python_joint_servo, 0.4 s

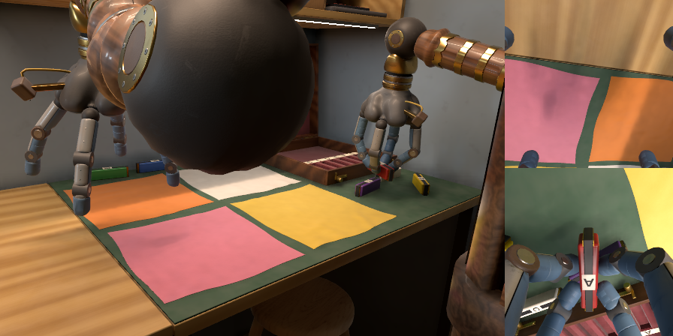R joints -31 -18 20 122 2 -98 -15, 437 -225 78, 13 -4 -99, 87 47 10, 28, tips 0 -25 177, 23 1 177, 2 23 177, -23 -1 177. L joints -46 -23 53 125 18 -102 -113, 438 386 128, 14 2 -99, 40 91 8, 195, tips 0 110 179, 110 0 179, 0 -110 179, -110 0 179. Torso joints 550. Base. Camera -223 471 324, 85 -46 -28, -47 -88 3
right.servo_j([-0.540, -0.317, 0.348, 2.136, 0.039, -1.713, -0.268])
right.gripper.move(0.028)
right.move_thumb(0.000, -0.025, 0.177)
right.move_index(0.023, 0.001, 0.177)
right.move_middle(0.002, 0.023, 0.177)
right.move_ring(-0.023, -0.001, 0.177)
left.servo_j([-0.798, -0.409, 0.934, 2.185, 0.319, -1.775, -1.971])
left.gripper.move(0.195)
left.move_thumb(0.000, 0.110, 0.179)
left.move_index(0.110, 0.000, 0.179)
left.move_middle(0.000, -0.110, 0.179)
left.move_ring(-0.110, 0.000, 0.179)
torso.move(0.550)
base.move(0.000, 0.000, 0.000)

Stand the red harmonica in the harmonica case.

right.servo_j([-0.580, -0.248, 0.390, 2.087, 0.051, -1.717, -0.490])
right.gripper.move(0.012)
right.move_thumb(0.000, -0.017, 0.173)
right.move_index(0.014, -0.007, 0.172)
right.move_middle(-0.006, 0.013, 0.172)
right.move_ring(-0.013, 0.007, 0.172)
